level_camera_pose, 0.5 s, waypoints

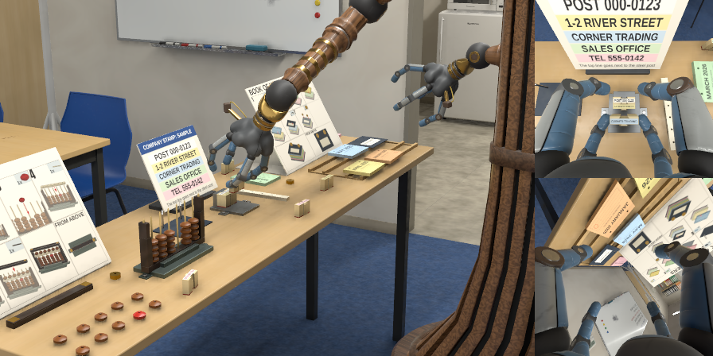R 460 570 2720, -66 59 47, -51 -81 29, 149, tips 0 -84 178, 84 0 179, 0 84 179, -84 0 179. L -111 665 2247, -51 81 29, -13 -41 90, 76, tips 0 47 178, 46 0 178, 2 -48 179, -50 2 178. Base. Camera 772, 0 29 96, 100 1 0
R615642930434559547449419529149t500500500i500500500m500500500r500500500 L472666812449581529487459590076t500500500i500500500m500500500r500500500 B500500500

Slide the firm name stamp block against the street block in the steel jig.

L471668812450581530486459590072t500500501m498504499r504498499
